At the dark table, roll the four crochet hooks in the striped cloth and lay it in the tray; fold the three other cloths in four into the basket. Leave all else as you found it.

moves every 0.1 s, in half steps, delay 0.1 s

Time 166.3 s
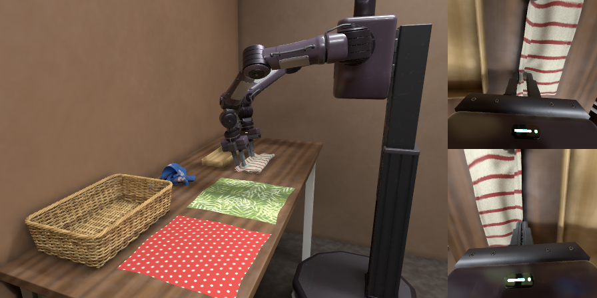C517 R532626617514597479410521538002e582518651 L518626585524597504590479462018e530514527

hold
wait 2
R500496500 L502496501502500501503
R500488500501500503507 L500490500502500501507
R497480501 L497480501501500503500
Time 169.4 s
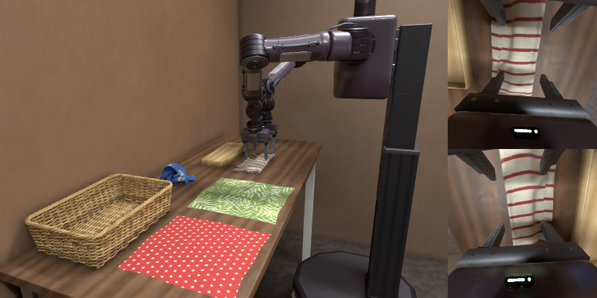C517 R544617606495599487408500539078e591513664 L534617583506599513592500462077e526506513

R502518501 L503516499
R500522500 L502522501
R501524498 L502524501
R502522496 L501524498
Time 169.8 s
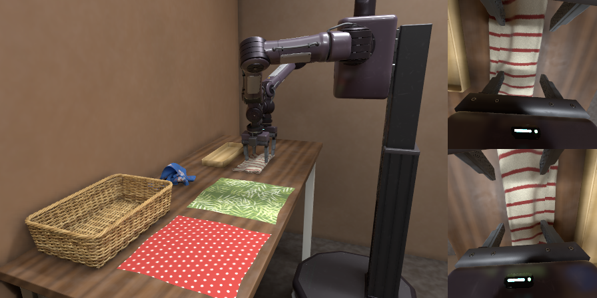C517 R544620606495599487408500539078e591514663 L534620583506599512592500461077e527508514

R503520499 L501522498
R503518499 L503520499
R501516498 L503516499
R500514500 L503514499
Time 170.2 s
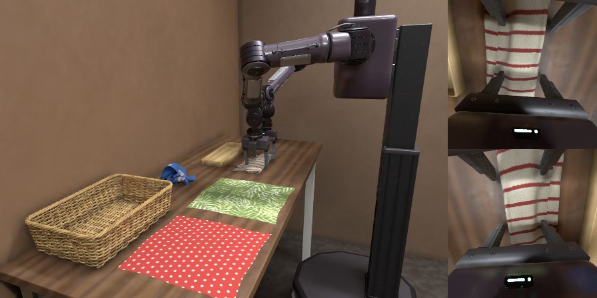C517 R544625606495599487408500539078e591517662 L534625583506599512592500461077e527512515

R502512501 L501510498
R503508499 L500506500
L500504500
hold
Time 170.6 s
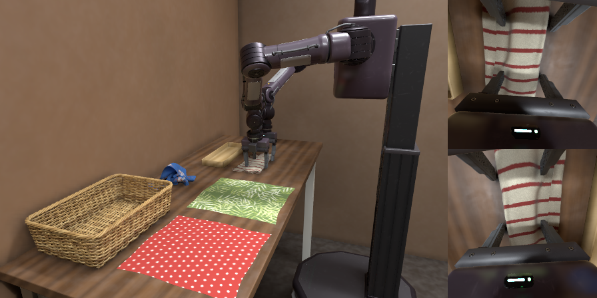C517 R544627606495599487408500539078e591518661 L534627583506599512592500461077e527512515

hold
R502502501502500501497 L503500499502500501497
hold
R501500498
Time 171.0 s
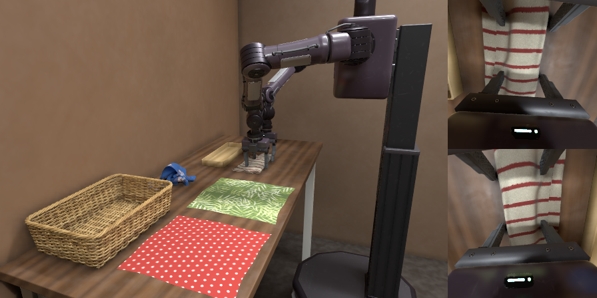C517 R544627607494599488408500539078e591518661 L534627583505599513592500461077e527513515

hold
L500502500500500500497
R503502499500500500497
hold
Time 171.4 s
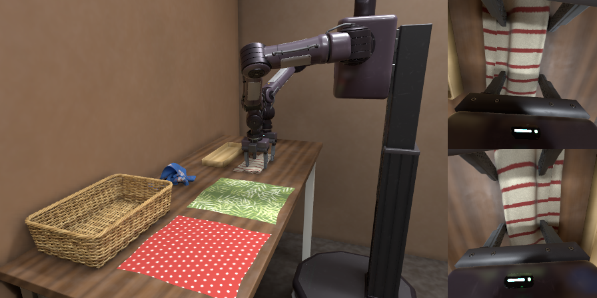C517 R544627606494599488408500539072e590518661 L534627583505599513592500461071e527513515

L503500499500500500497
hold
hold
R502500501500500500497 L501502498500500500497
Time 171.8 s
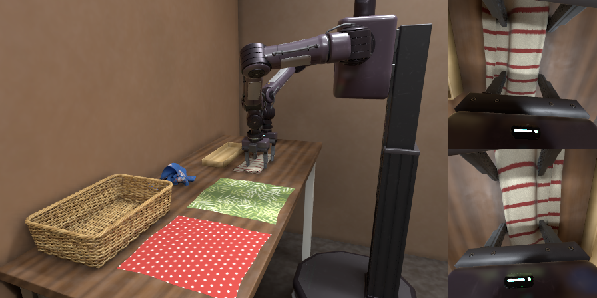C517 R544627606495599488408500539072e590518661 L534627583506599513592500461068e527513515

hold
R501500498500500500497 L503502499500500500497
hold
R501502498500500500497
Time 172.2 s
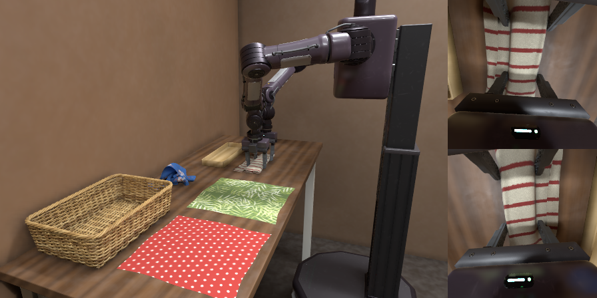C517 R544626606495599488408500539066e590518661 L534627583506599513592500461062e527513515

L501500498499500502497
R503502499500500500497
L502500501500500500497
R502500501499500502497
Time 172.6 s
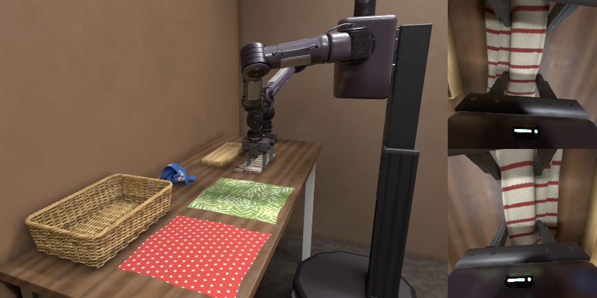C517 R544627606495599488408500539060e590518661 L534627583505599513592500461056e527513515

hold
L501502498
hold
R503502499500500500497 L501502498500500500497
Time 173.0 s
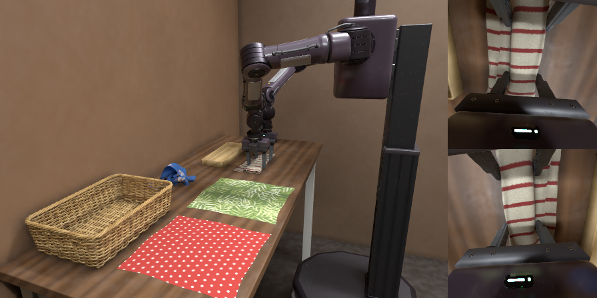C517 R544626606494599487408500539057e591518662 L534627583505599513592500461056e527513515

hold
R503502499500500500497 L503500499500500500497
hold
hold
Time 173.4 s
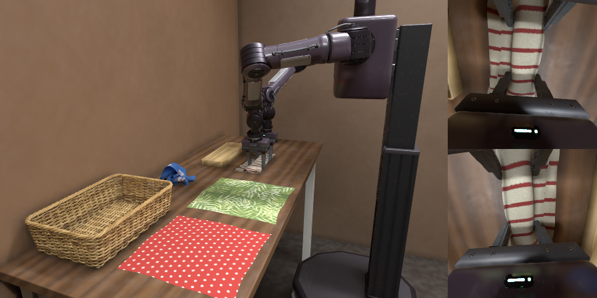C517 R544627606494599487408500539051e591518662 L534626583505599513592500461050e527513515

hold
R501500498500500500497 L503502499500500500497
hold
R501502498500500500497 L501502498500500500497
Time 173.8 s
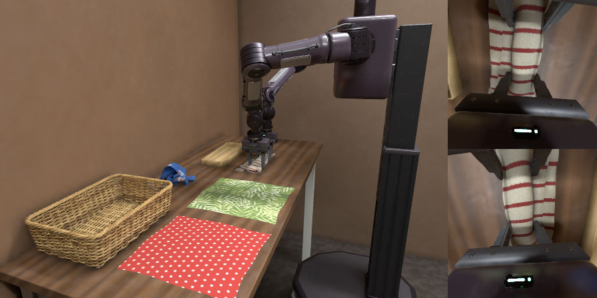C517 R544627606494599487408500539048e591518662 L535627583506599513592500461048e527513515

Re492494494
hold
hold
R502500501
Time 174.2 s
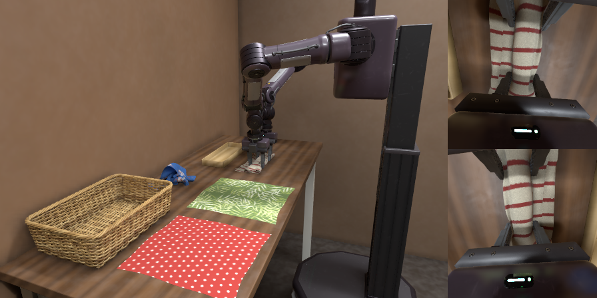C517 R544627606495599487408500539045e590517661 L534627583506599513592500461045e527513515

R502500501500500500497 L502500501500500500497
hold
L503502499
hold
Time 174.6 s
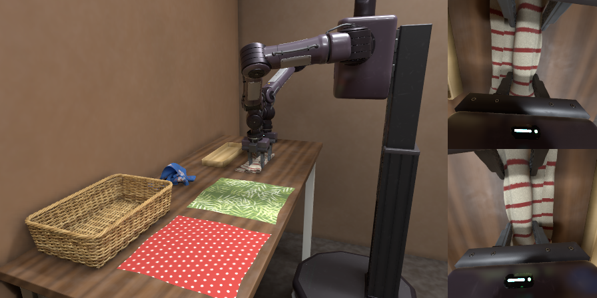C517 R544627606495599487408500539042e590517661 L534626583506599513592500461042e527513515

R501500498500500500497 L503502499500500500497
hold
R503502499500500500497 L501500498500500500497
R503502499
